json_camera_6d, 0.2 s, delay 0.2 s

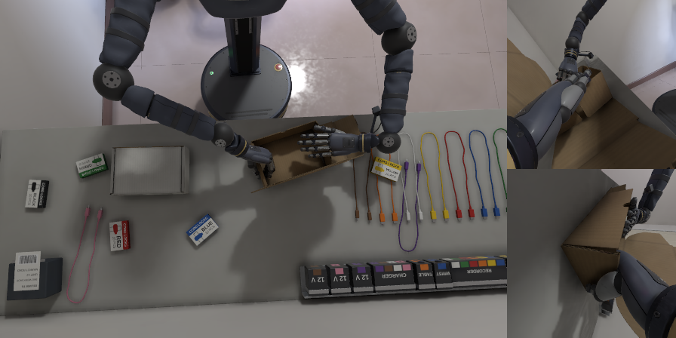R 30 17 964, 14 79 60, 96 -27 12, 3, tips 10 35 124, 19 53 123, 4 53 124, -12 53 121, -28 55 109. L 238 -100 994, -49 -1 87, 87 -2 49, 29, tips 54 -104 74, 26 -143 97, 4 -153 102, -18 -145 98, -40 -123 85. Base. Camera 1778, 1 -14 -99
{"right": {"position": [0.030, 0.017, 0.964], "rotation": [-0.254, -0.552, 0.794, 0.956, -0.265, 0.122], "gripper": 0.003, "thumb": [0.010, 0.035, 0.124], "index": [0.019, 0.053, 0.123], "middle": [0.004, 0.053, 0.124], "ring": [-0.012, 0.053, 0.121], "little": [-0.028, 0.055, 0.109]}, "left": {"position": [0.238, -0.100, 0.994], "rotation": [-0.009, -1.000, -0.019, 0.874, -0.018, 0.486], "gripper": 0.029, "thumb": [0.054, -0.104, 0.074], "index": [0.026, -0.143, 0.097], "middle": [0.004, -0.153, 0.102], "ring": [-0.018, -0.145, 0.098], "little": [-0.040, -0.123, 0.085]}, "base": [0.000, 0.000, 0.000]}

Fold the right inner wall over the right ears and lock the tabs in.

{"right": {"position": [0.030, 0.021, 0.986], "rotation": [-0.256, -0.530, 0.808, 0.951, -0.290, 0.111], "gripper": 0.000, "thumb": [0.015, 0.054, 0.117], "index": [0.019, 0.047, 0.120], "middle": [0.004, 0.049, 0.122], "ring": [-0.012, 0.051, 0.120], "little": [-0.028, 0.055, 0.109]}, "left": {"position": [0.241, -0.098, 0.988], "rotation": [-0.014, -1.000, -0.022, 0.875, -0.023, 0.483], "gripper": 0.029, "thumb": [0.054, -0.104, 0.075], "index": [0.026, -0.143, 0.097], "middle": [0.004, -0.153, 0.102], "ring": [-0.018, -0.145, 0.098], "little": [-0.040, -0.123, 0.085]}, "base": [0.000, 0.000, 0.000]}
